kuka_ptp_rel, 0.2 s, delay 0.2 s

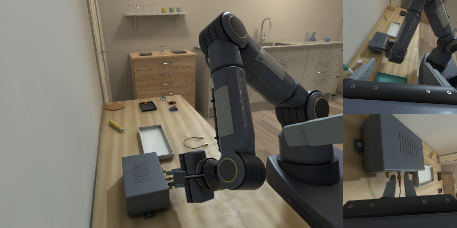R joints -10 51 22 110 89 -92 78, 474 -188 47, 39 -74 -55, -3 -60 80, 17. L joints -1 0 1 98 36 82 93, 376 112 332, 2 -83 -56, -99 -8 8, 110. Torso joints 447. Camera 606 258 431, -27 -88 -39, -95 30 -3

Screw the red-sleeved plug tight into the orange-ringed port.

R: GRIP(0.3)
